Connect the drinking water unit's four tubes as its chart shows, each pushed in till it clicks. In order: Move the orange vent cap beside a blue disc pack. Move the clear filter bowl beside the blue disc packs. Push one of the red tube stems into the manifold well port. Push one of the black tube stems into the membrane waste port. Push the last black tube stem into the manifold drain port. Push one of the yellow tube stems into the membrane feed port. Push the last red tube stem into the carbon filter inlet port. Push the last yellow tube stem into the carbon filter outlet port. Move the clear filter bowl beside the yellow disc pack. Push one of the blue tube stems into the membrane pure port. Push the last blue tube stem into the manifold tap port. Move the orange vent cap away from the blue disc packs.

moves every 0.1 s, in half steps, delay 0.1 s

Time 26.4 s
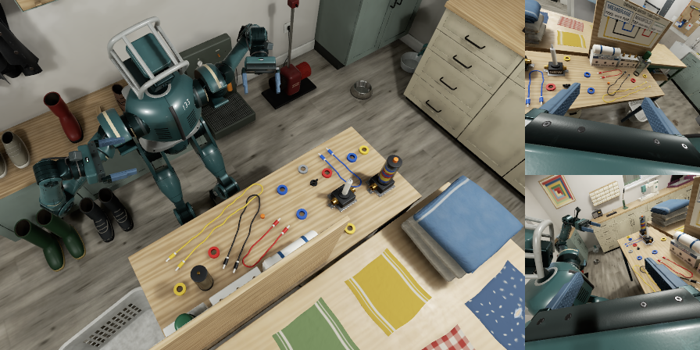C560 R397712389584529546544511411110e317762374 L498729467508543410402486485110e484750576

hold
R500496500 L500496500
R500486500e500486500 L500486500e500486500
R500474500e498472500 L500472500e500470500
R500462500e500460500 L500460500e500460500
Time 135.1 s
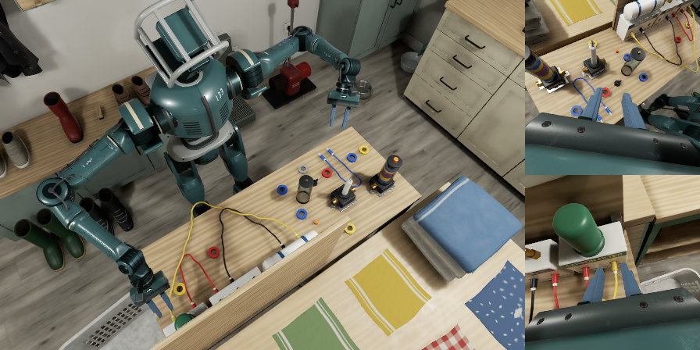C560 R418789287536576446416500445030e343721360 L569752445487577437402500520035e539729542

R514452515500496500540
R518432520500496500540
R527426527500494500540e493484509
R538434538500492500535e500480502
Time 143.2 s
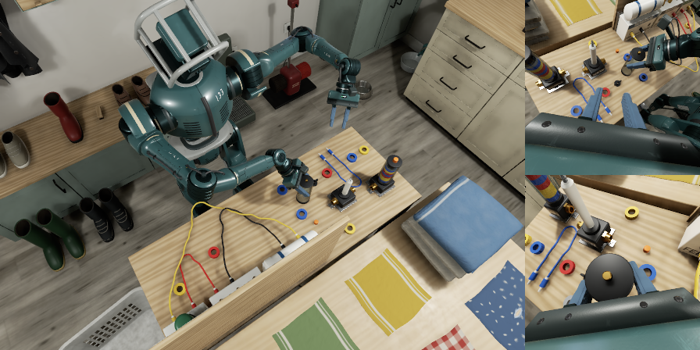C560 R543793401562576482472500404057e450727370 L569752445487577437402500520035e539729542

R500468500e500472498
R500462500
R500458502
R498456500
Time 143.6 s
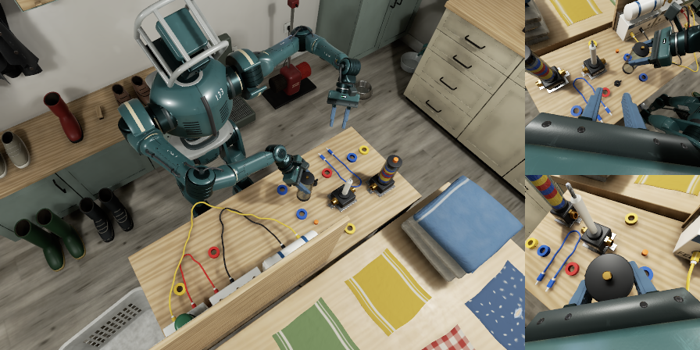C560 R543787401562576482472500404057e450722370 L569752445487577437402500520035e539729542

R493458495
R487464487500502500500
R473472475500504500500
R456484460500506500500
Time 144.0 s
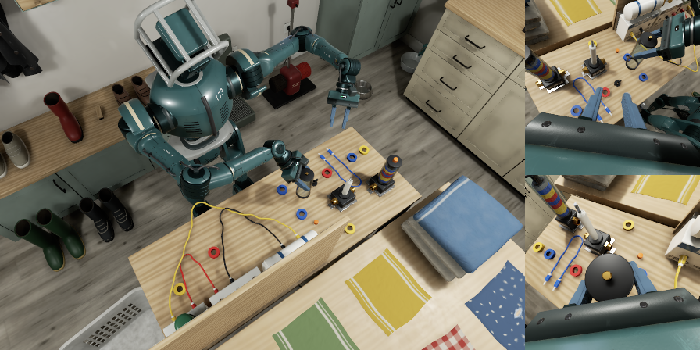C560 R539777398562576481470500404057e446716366 L569752445487577437402500520035e539729542

R442492446500508500500
R433496439500508500500e439486452
R429500435500508500500e433482455
R427502433500510502500
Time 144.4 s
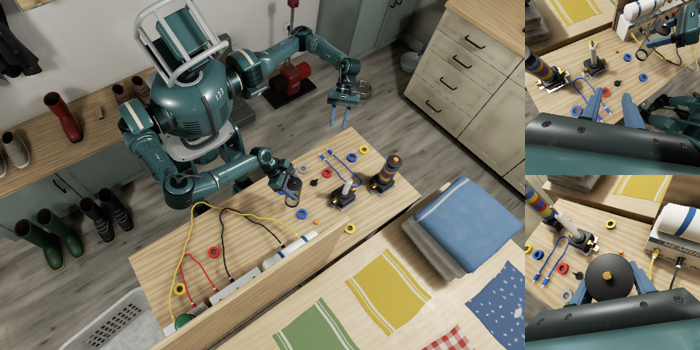C560 R525776385561576477465500406057e433713356 L569752445487577437402500520035e539729542

R427500433500510502500
R427500433500508500500
R427500433500508500500e420494470
R427500435500510500500e423490478
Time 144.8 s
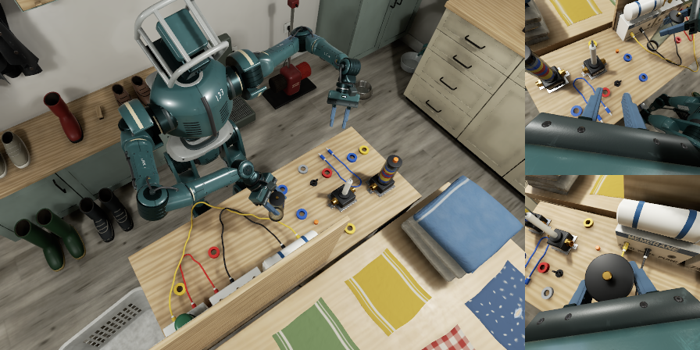C560 R511777372559576474459500409057e420713349 L569752445487577437402500520035e539729542

R429498435498510500500e418494480
R427500435500510500500e414498485
R427500433500508500500e413496491
R427500433500508502500
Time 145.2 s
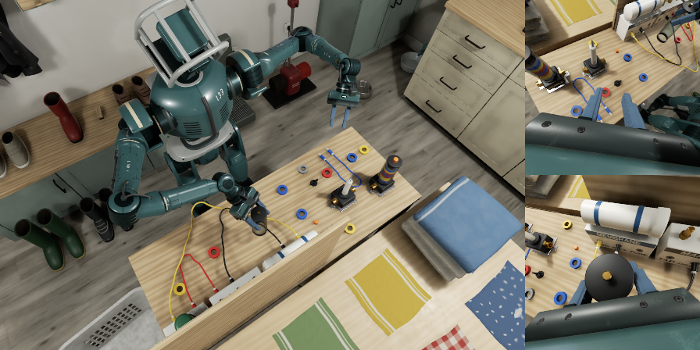C560 R493776356557576469452500412057e396711344 L569752445487577437402500520035e539729542

R429500435500510502500
R429500435500510500500e418498506
R427500433500508500500
R427500435500508500500
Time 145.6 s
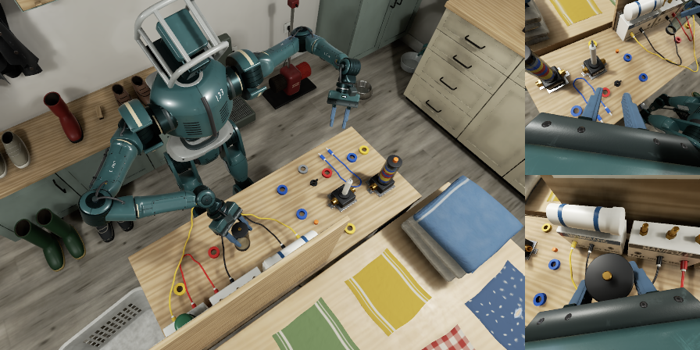C560 R477776342555576465446500416057e377711345 L569752445487577437402500520035e539729542

R427500435500510500500
R427500435500510500500e428502524
R425500433498510502500e432500525
R427498435498510502500e438508526
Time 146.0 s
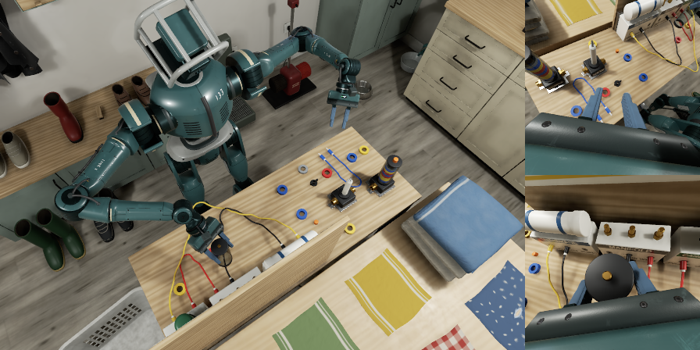C560 R461776327552576461440500420057e360713350 L569752445487577437402500520035e539729542

R427500435500510500500e445508528
R429502437500508500500
R440504446500508500500
R451514457500506500500
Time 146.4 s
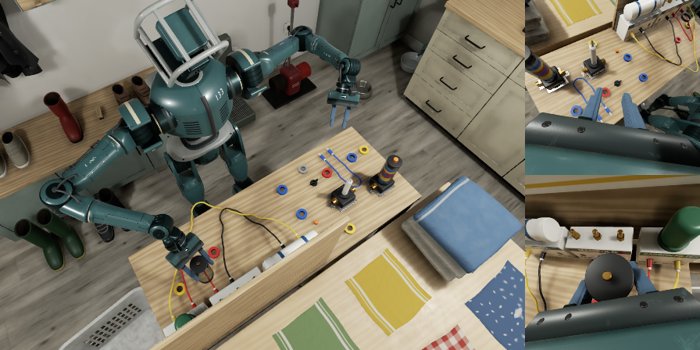C560 R447777315550576458436500423057e351714355 L569752445487577437402500520035e539729542

R469522471500504500500
R482530486
R493534495
R498538498
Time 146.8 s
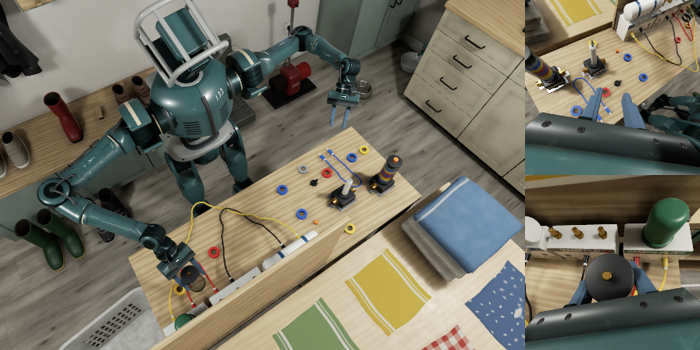C560 R441782310548576457434500425057e347716357 L569752445487577437402500520035e539729542

R502538500
R502536500
R500530500
R500520502e506500497
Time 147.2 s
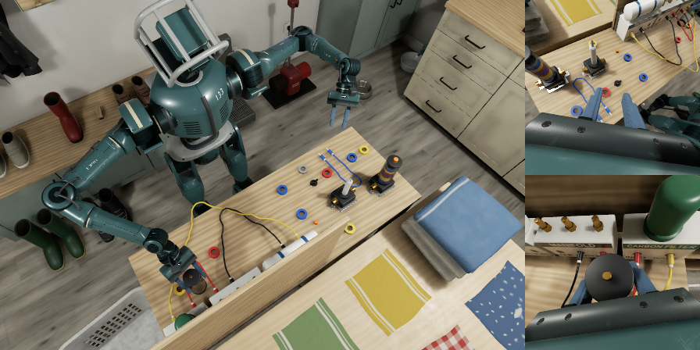C560 R441791309548576457434500425057e349719356 L569752445487577437402500520035e539729542

R500510502e504496498
hold
hold
hold
hold
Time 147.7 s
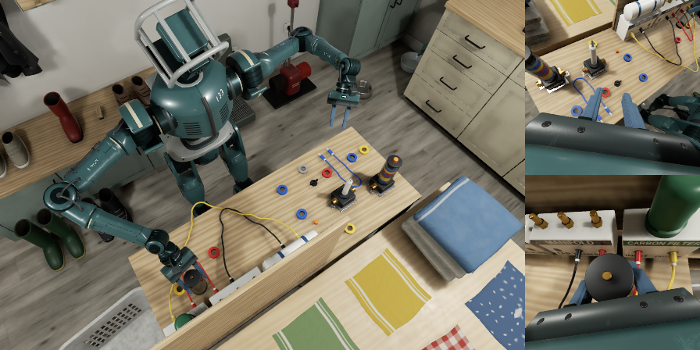C560 R441793310549576457434500425057e350719355 L569752445487577437402500520035e539730542

R500502500
R500506500
R500508500
R500508498
R500508500
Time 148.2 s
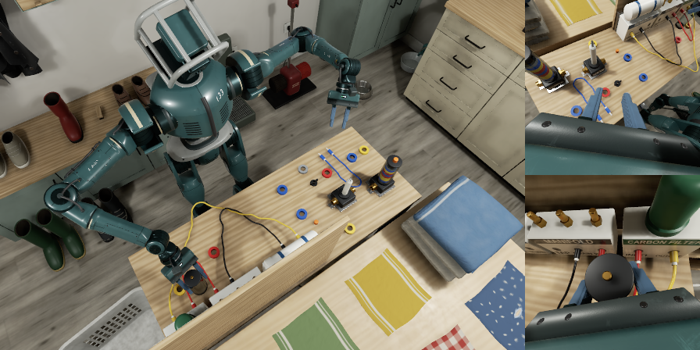C560 R441794310549576457434500425057e351719355 L569752445487577437402500520035e539730542

R500500500
hold
hold
hold
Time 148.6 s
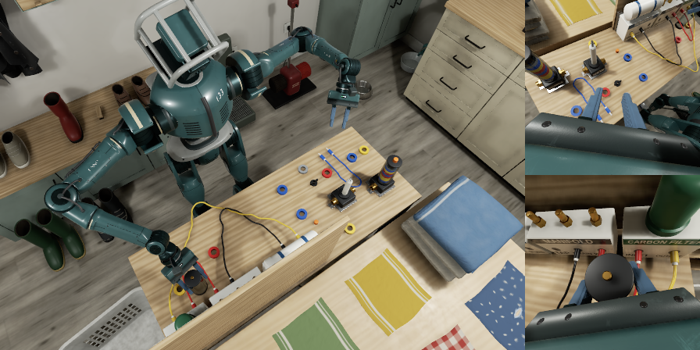C560 R441794310549576457434500425057e351720355 L569752445487577437402500520035e539730542

hold
hold
R500500500500500500527
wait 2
R498500500
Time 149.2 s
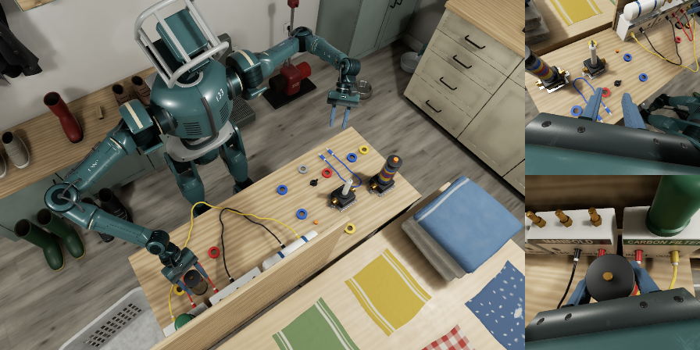C560 R441794310549576457434500425072e351720355 L569752445487577437402500520035e539730542

hold
R500500500
hold
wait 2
R496492504
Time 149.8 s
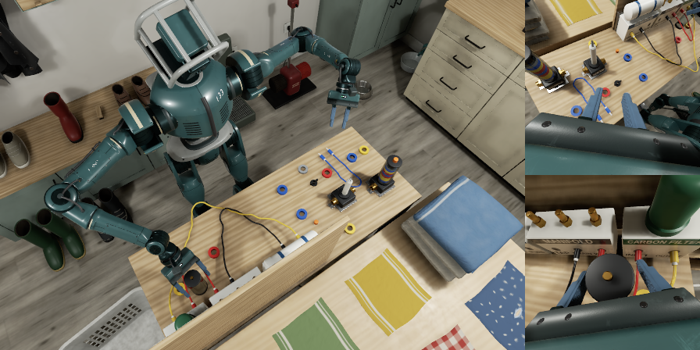C560 R441794310549576457434500425084e350720355 L569752445487577437402500520035e539730542

R491480509
R485466514
R484456516
R482452518
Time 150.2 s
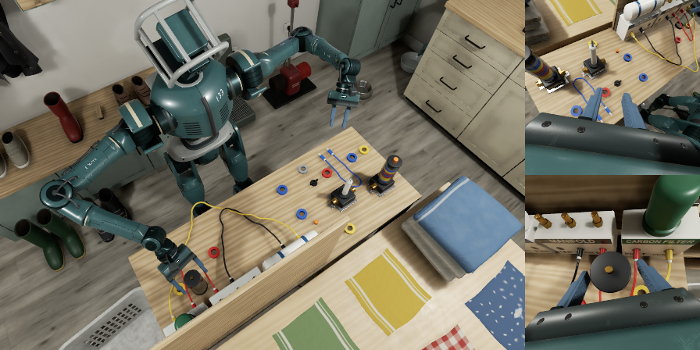C560 R438787312549576457434500425084e345719359 L569752445487577437402500520035e539730542

R480452518
R478452518
R480454516
R483462514
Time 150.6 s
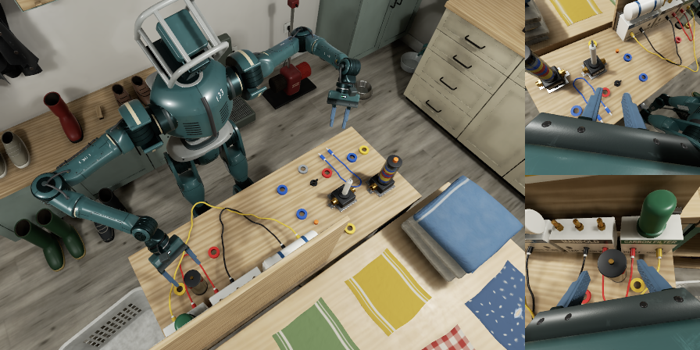C560 R434776316549576457434500425084e338719365 L569752445487577437402500520035e539730542

R487470511
R493482507
hold
hold
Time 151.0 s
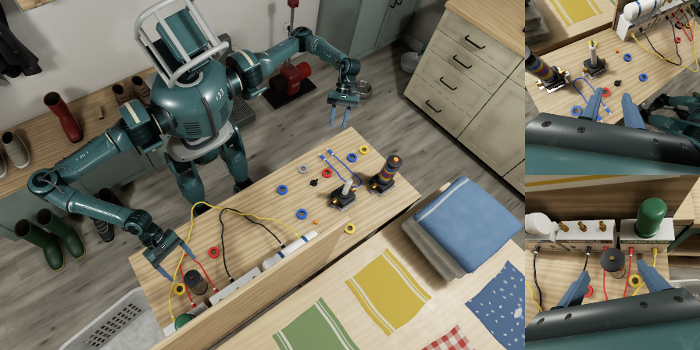C560 R432772318549576457434500425084e336719367 L569752445487577437402500520035e539730542

R496480502 L498506500500508498494
R489458507 L498514500500518498500
R483436510500498500500 L496520500502524498500
R481424510500496500500 L494524501502530496500
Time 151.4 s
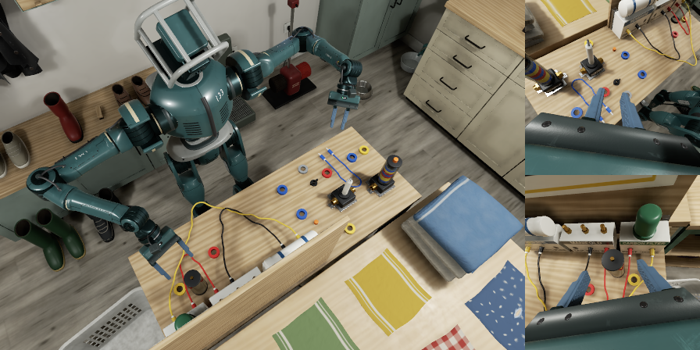C560 R430764319549576457434500425084e333720370 L569755445481577439405501531029e540729541

R475420513 L494526501499534494500
R469424515502496500500 L496528500500536496500
R458440522 L494528501502536496500
R446460526500496500500 L496528500501534494500
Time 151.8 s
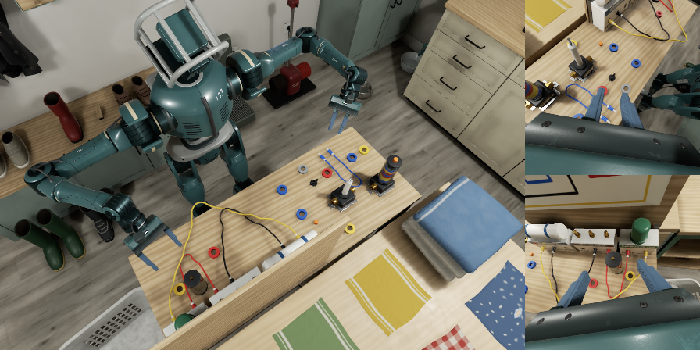C560 R424749322550576459436500423084e330721373 L568760445470578445415504552029e543727538

R435482531500494500500e469546553 L494528503501534494500
R431500535500494502500e470556559 L494528503502536496500
R439518530e474554561 L496528502502536496500
R452528523500496500500 L498530502501534494500
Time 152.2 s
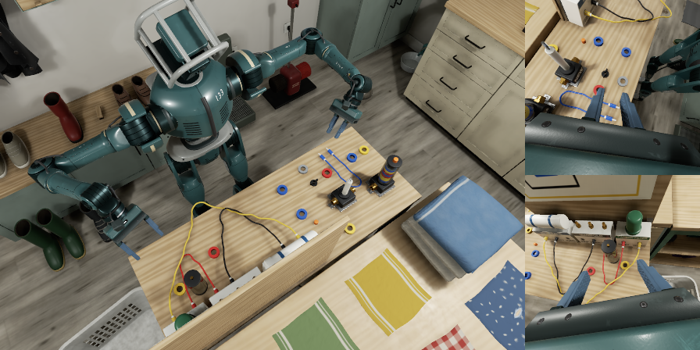C560 R409747329551576460439500421084e322733388 L566767445458580457435506575029e548724532

R469532515 L496530502501534494500
R483530508 L496528502502536496500
R492518503502500502500 L498528502502536496500
L498528502500534496500
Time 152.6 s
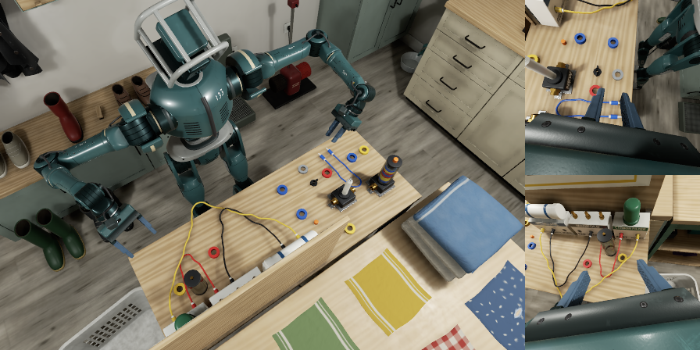C560 R404752332552577462440500420084e320737395 L566774446451582470458508590029e553722526

L498528502499534494500
L498528504501536494500
L498528504501536494500
L498530502502534496500
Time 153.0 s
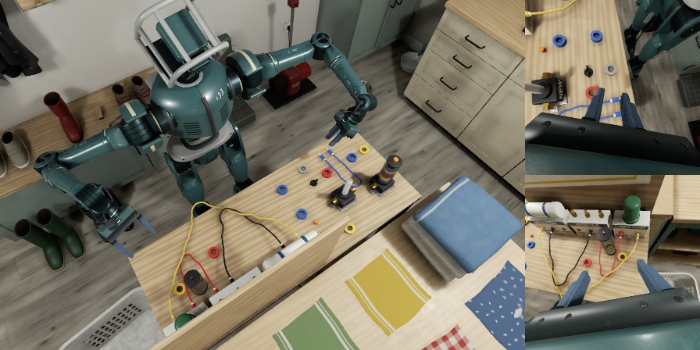C560 R404752332551577462440500420084e320737395 L565779447449584482480509598029e555721521

L498528502502534496500
L500528504501536494500e513492467
Re500504500 L500528504501536494500e513490469
R500502502 L500528502502534496500
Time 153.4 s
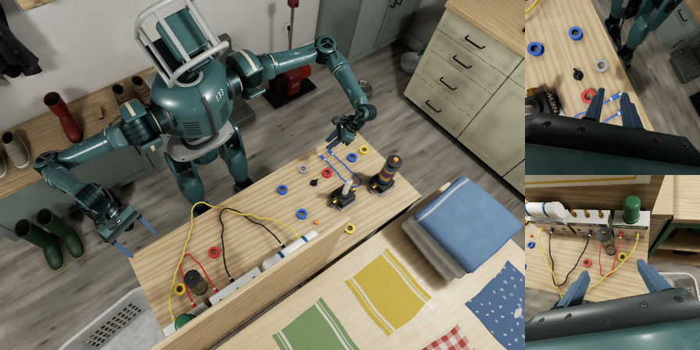C560 R404752332551577462440500420084e320737395 L565786447449586497508508599029e558720514

L500528502502534496500
L500528504499536494500
L502528504499536494500
L502528502501534494500
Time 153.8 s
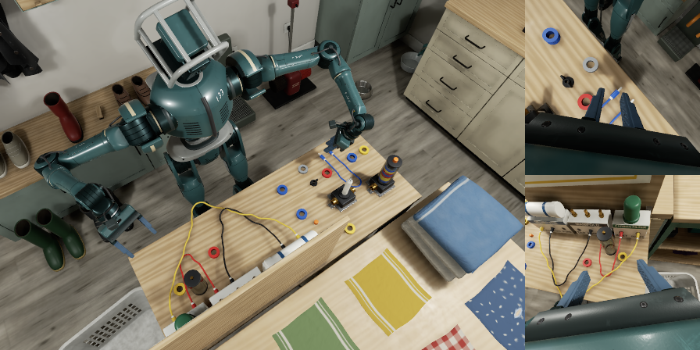C560 R404752332551577462440500420084e320738395 L565793448455588513538506592029e561720506

L502530502502534496500
L502528502502536496500
L502528502501536494500
L500528502499534494500
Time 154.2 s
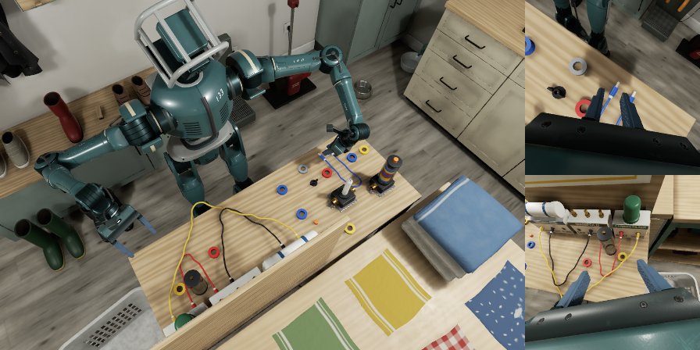C560 R404752332551577462440500420084e320738395 L566798448462589524559504581029e562721501

L502528502500534496500
L502526502502532496500e504500477
L502520502502526496500e502498484
L502516500500520496500e503500488
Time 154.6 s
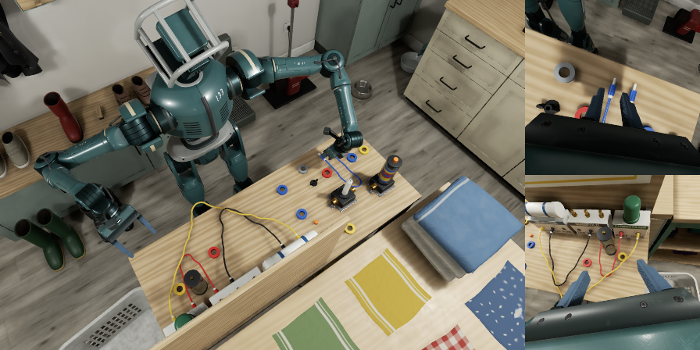C560 R404752332551577462440500420084e320737395 L566804449472590533577501564029e563721496

R500500500 L502508500500510498500e502502496
L500502500e500500500
L500500500500500500500e500500502
Le500500502
hold
